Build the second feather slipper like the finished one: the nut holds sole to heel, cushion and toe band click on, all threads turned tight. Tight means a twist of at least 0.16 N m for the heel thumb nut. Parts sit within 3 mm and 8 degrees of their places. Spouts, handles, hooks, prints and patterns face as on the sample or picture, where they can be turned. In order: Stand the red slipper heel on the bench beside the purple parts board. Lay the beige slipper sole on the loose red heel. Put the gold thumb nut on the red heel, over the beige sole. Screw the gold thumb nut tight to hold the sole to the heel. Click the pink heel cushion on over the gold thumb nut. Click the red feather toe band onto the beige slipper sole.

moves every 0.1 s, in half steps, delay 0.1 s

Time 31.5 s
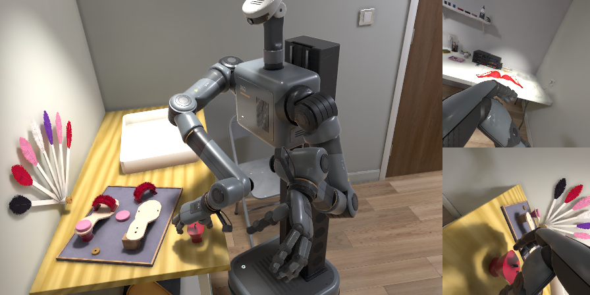C530 R467695459495588546400497495074t517501624i528592625m506591625r487541565e463622518 L514640378422556472468503595096t517513622i529394623m506393625r482393621e581683460

R473442509478502499500 L466522519498528476500
R459448511468504499500r500500501 L466522519497530478500
R445462516464504498500 L464520521497530478500
R436478519464504498500 L466520519498528476500
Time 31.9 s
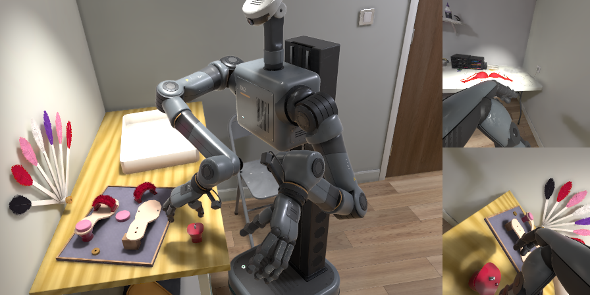C530 R460684461496596529400497497074t517501624i528592625m506591625r487540567e453612526 L507645383429569487491509599096t517513622i529394623m506393625r482393621e586680456

R433484519463504499500 L466522519500526477500
R431488518463504499500e454488581 L466522519500528477500
R431490518463504499500 L466522519497528478500
R431490518463504499500 L467522517497526478500
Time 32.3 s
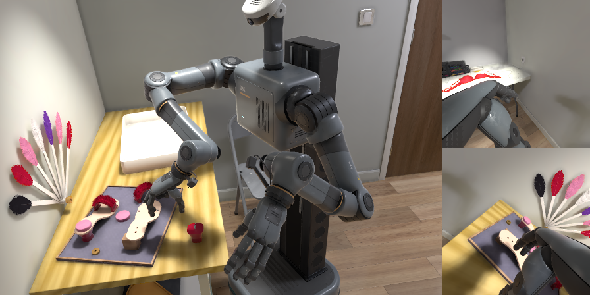C530 R445681464497600501400497501074t517502624i528592625m506591625r487540567e440609544 L499650387441581500514510599096t517513622i529394623m506393625r482393621e587676449

R431490518464504498500 L471518515499522482500
R430490520463504499500 L479512512500518487500
R433492519464504501500e484506581 L490506507500510493500
R440496517467502500500e488508572 L498502503500502497500
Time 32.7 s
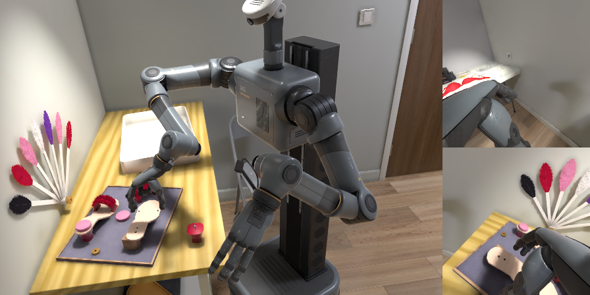C530 R429679467498596473400499504074t517502624i528592625m506591625r487540567e434610563 L494654391452587508530508595096t517513622i529394623m506393625r482393621e587673443

R462508511478502499500e496514545 L500500500
R484522505490502500500e498516513
R496518499e500510500
Re500504497
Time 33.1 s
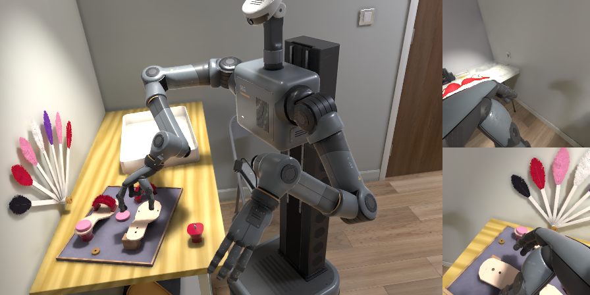C530 R422681469497592460400499505074t517502624i528592625m506591625r487540567e433613573 L494655391452588508530508595096t517513622i529394623m506393625r482393621e587672443

hold
hold
hold
hold
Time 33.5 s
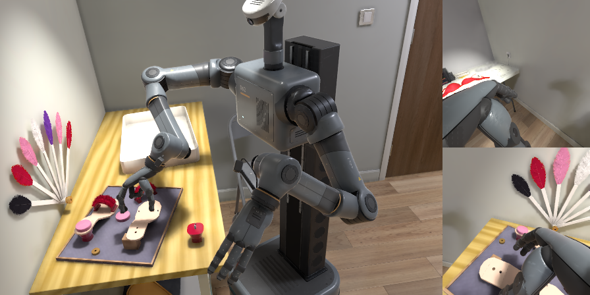C530 R422682469497592460400499505074t517502624i528592625m506591625r487540567e433613572 L494654391452588508530508595096t517513622i529394623m506393625r482393621e587672443

R498516503
R495532506503500500500
R494542508504500501500
R495546506
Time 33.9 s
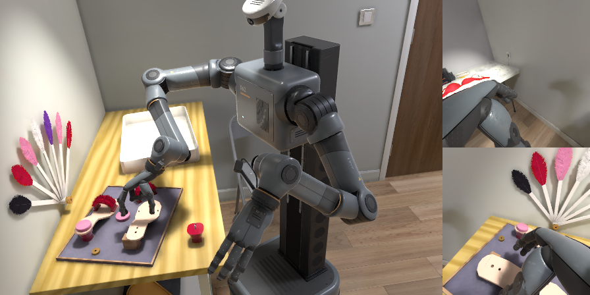C530 R422686469497592461400499505074t517502624i528592625m506591625r487540567e433615572 L494654391452588508530508595096t517513622i529394623m506393625r482393621e587672443

R499542504
R499532502
R499528502e502508491
R500524500e502506491
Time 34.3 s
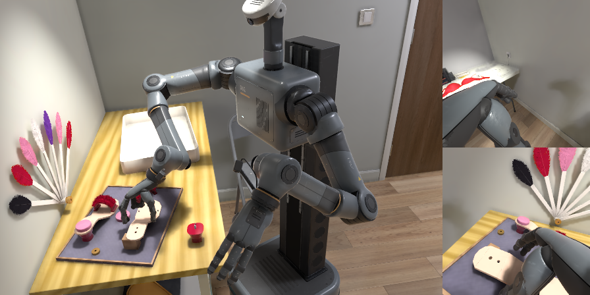C530 R421695470497592462400499505074t517502624i528592625m506591625r487540567e433620572 L494654391452588507530508595096t517513622i529394623m506393625r482393621e587672443

R500512500
hold
hold
hold
R500500500t500504500i500497500m500495500
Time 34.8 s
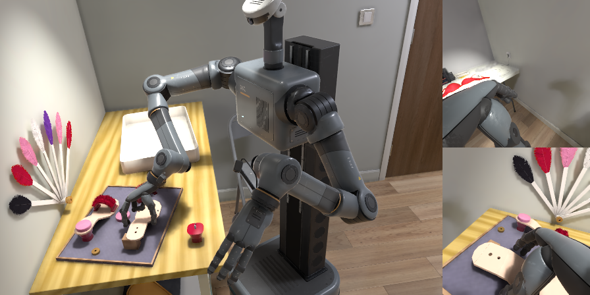C530 R421697470497592462400499505074t517502624i528592625m506591625r487540567e433621571 L494654391452588508530508595096t517513622i529394623m506393625r482393621e587672443

hold
Rt500504500
Rt500504500i500497500m500495500
Rt500504500m500495500
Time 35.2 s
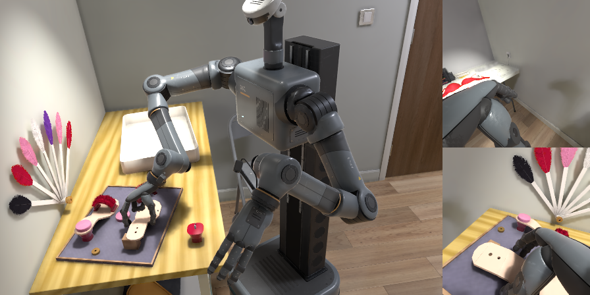C530 R421697470497592462400499505066t517505624i527589625m506587625r487540567e433621571 L494655391452588508530508595096t517513622i529394623m506393625r482393621e587672443

Rt500504500i500497500m500495500
Rt500504500i500497500m500495500
Rt500504500i500497500m500494500
Rt500504500i500497500m500494500
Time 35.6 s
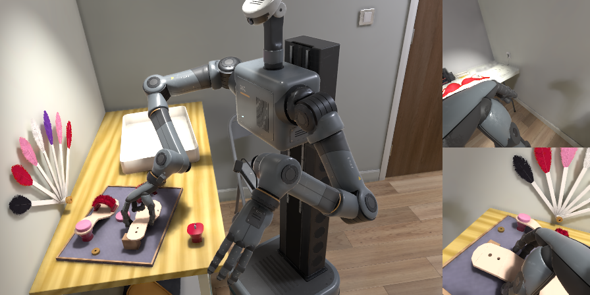C530 R421697470497592462400499505057t517510624i527585625m506581625r487540567e433621571 L494654391452588508530508595096t517513622i529394623m506393625r482393621e587672443

Rt500499500i500496500m500500499
hold
Ri500496500
Ri500495500
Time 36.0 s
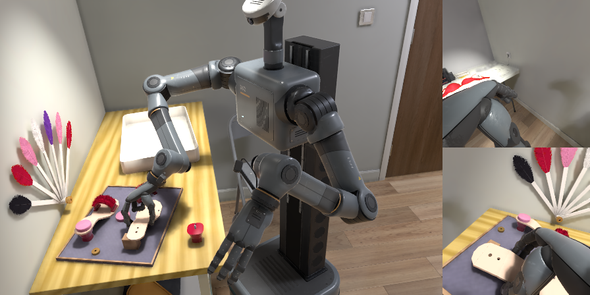C530 R421697470497592462400499505056t517509624i527582625m506581625r487540567e433621571 L494654391452588508530508595096t517513622i529394623m506393625r482393621e587672443

hold
Ri499494500
Ri499494500
Rt500505500i500497499m500498500
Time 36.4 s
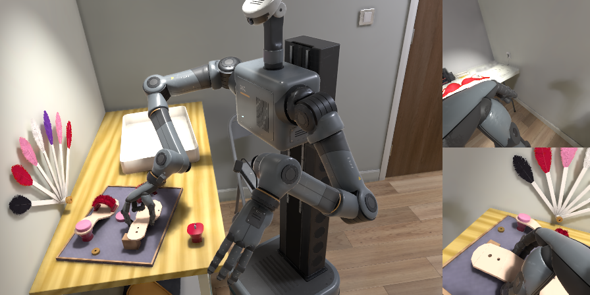C530 R421697470497592462400499505054t517508624i526577625m506581624r487540567e433621571 L494654391452588508530508595096t517513622i529394623m506393625r482393621e587672443

Rt501515499i500495499m500494499r500500497
Rt501525497i499491498m500490498
Rt502525497i499488498m500490498r500500497
Rt502525496i499486497m500488497r500500497
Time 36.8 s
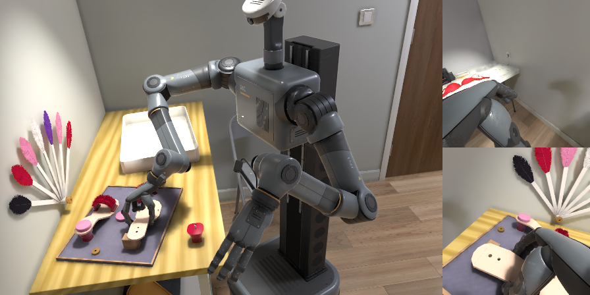C530 R421697470497592462400499505050t516511624i526576625m506579624r487540564e433621571 L494654391452588508530508595096t517513622i529394623m506393625r482393621e587672443

Ri499485497m500487497r500500497
Rr500500497
Rr500500497
hold
R502490501r500501497 L495502504498504499500
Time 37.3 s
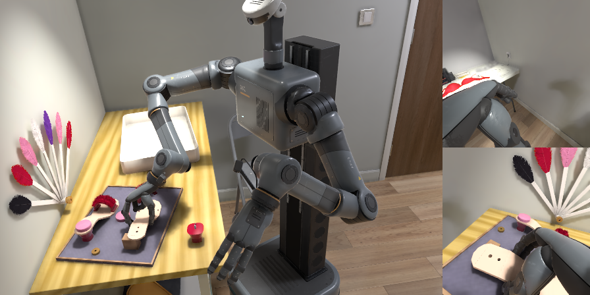C530 R421697470497592462400499505049t516511624i526576625m506578624r487541560e433621571 L494654391452588508530508595096t517513622i529394623m506393625r482393621e587672443

R502474501 L488508509492512497500
R503460500 L480514513488518493500
R507448500502500501500t503526496r500501499 L474518518484522491500
R519440502503498500500e498464503 L470522520483526492500
